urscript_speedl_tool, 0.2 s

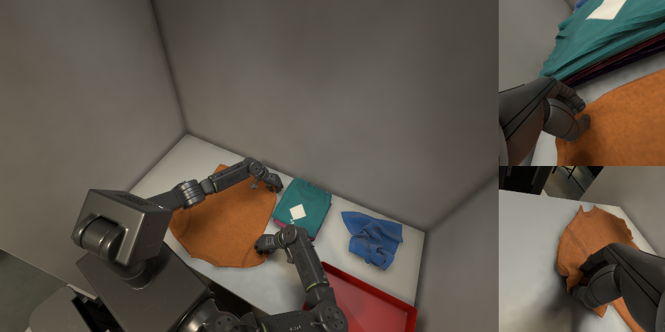R 52 1057 392, -3 100 0, -99 -3 13, 5, tips 14 36 100, 18 51 104, 3 56 104, -11 56 102, -24 58 92. L 104 1058 689, 3 100 0, -100 3 3, 2, tips 14 -38 99, 17 -51 103, 3 -54 103, -10 -54 102, -23 -56 92. Base. Camera 1069, -1 78 62, 100 1 0

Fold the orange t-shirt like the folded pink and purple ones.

speedl(in_tool([0.003, 0.009, 0.003, 0.00, 0.00, 0.00]), a=5) # right
rq_move(255) # right
set_thumb([0.000, 0.000, 0.000]) # right
set_index([0.000, -0.008, -0.003]) # right
set_middle([0.000, -0.006, -0.003]) # right
set_ring([0.000, -0.016, 0.000]) # right
set_little([0.000, -0.012, 0.000]) # right
speedl(in_tool([0.003, 0.013, -0.003, 0.00, 0.00, 0.00]), a=5) # left
rq_move(255) # left
set_thumb([-0.004, -0.006, 0.002]) # left
set_index([-0.003, 0.005, 0.001]) # left
set_middle([0.000, 0.009, 0.000]) # left
set_ring([0.000, 0.013, 0.000]) # left
set_little([0.002, 0.007, 0.000]) # left
set_base([0.000, 0.000, 0.00])
